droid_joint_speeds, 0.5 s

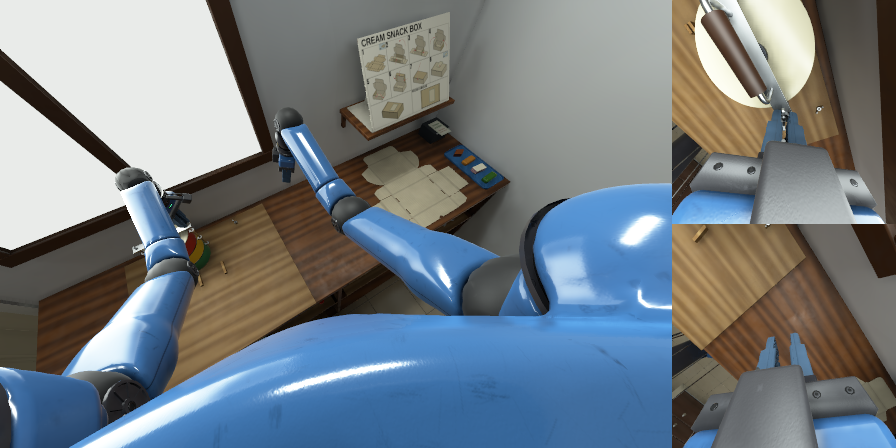R joints -18 47 61 10 -101 -58, 669 15 317, 6 21 -98, 98 -20 1, 20. L joints 20 39 62 0 -102 52, 622 412 237, 0 1 -100, 95 -32 0, 10. Torso joints 825. Base. Camera 94 -17 933, 48 -13 -87, -25 -97 0

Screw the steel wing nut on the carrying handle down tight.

[0.00, 0.00, 0.01, 0.00, 0.00, 0.00, 0.79, 0.01, -0.01, 0.02, 0.02, -0.01, -2.09, 0.89, 0.000, 0.000, 0.000, 0.000]
